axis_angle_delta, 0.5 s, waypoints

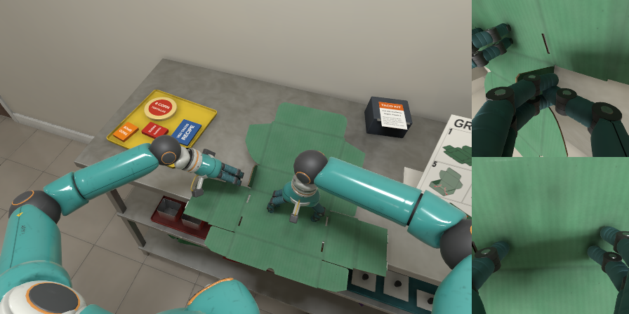R 477 -35 879, 8 2 -100, -3 100 1, 93, tips 0 -55 145, 12 62 146, -12 50 147. L 504 139 913, 36 -64 -68, 27 77 -58, 0, tips 0 0 139, 12 0 144, -12 0 144. Base. Camera 45 -21 1633, 58 21 -79, 34 -94 0

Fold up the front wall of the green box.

right position: -0.1 -0.1 -1.3; rotation: 0.04 1.00 0.00 4.3; gripper: 6.9; thumb: 0.0 1.1 0.0; index: 0.0 -1.7 0.0; middle: 0.0 -0.5 0.0
left position: -6.8 1.0 -0.8; rotation: 0.90 0.20 0.39 5.7; thumb: 0.0 0.9 0.3; index: 0.0 -0.6 0.2; middle: 0.0 -0.6 0.2
base: 0.0 0.0 0.0
